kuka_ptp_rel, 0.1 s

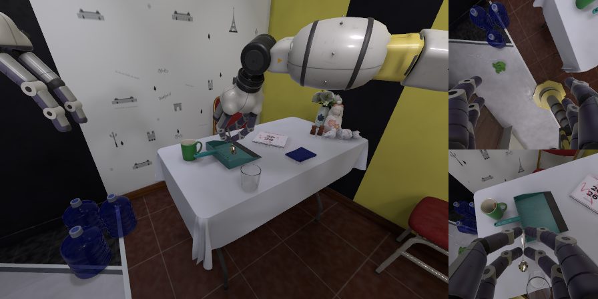R joints 126 24 -106 85 -79 68 -40, 884 -98 194, 47 18 -87, 20 -98 -9, 3, tips 29 -14 234, 29 15 234, -29 13 234, -29 -13 234. L joints 151 42 -123 84 129 -105 121, 647 446 346, 0 0 -100, -6 -100 0, 202, tips 29 117 235, 29 -117 235, -29 -117 235, -29 117 235. Torso joints 344. Camera 185 -9 483, 88 -8 -47, -9 -100 0

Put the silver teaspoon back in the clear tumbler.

R: PTP_REL {A1 -0.75, A2 0.47, A3 1.09, A4 -0.64, A5 1.79, A6 0.94, A7 -4.82}
R: GRIP(0.0)
L: PTP_REL {A1 -0.02, A2 0.06, A3 -0.02, A4 0.07, A5 -0.02, A6 0.04, A7 0.01}
